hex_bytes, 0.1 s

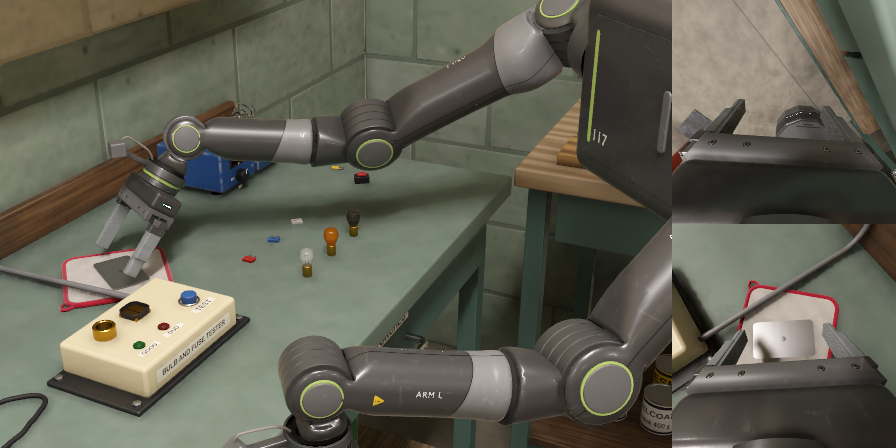R -351 637 1274, -52 79 -33, -54 0 84, 110. L -30 725 752, 0 100 0, -30 0 95, 110. Camera 1576, -1 42 91, 100 2 0

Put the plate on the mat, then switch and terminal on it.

7A78236EA8527EB7985DD800800800800800800000
